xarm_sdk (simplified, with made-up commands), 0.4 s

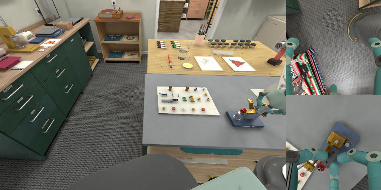R 266 -662 113, 28 -16 -95, -90 31 -31, 15, tips 0 -21 133, 13 9 130, -8 7 130. L 337 442 398, 0 0 -100, 0 -100 0, 142, tips 0 82 147, 71 -41 147, -71 -41 147. Base. Head -18 45. Camera 100 -27 565, 67 -22 -71, -31 -95 0
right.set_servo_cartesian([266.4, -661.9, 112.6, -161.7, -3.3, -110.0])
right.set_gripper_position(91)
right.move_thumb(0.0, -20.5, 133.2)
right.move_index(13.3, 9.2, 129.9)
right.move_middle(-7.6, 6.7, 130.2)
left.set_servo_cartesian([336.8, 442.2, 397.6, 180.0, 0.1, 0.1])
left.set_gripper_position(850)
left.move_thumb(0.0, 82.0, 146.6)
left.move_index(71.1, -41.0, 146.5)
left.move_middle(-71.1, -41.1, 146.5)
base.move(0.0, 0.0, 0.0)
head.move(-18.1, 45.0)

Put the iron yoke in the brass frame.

right.set_servo_cartesian([268.0, -663.0, 106.2, -161.5, -3.4, -110.1])
right.set_gripper_position(4)
right.move_thumb(0.0, -16.0, 130.6)
right.move_index(13.0, 7.7, 129.5)
right.move_middle(-7.2, 4.6, 129.6)
left.set_servo_cartesian([335.2, 442.6, 397.9, 179.9, 0.0, 0.1])
base.move(0.2, 0.0, 0.0)
head.move(-18.0, 45.0)
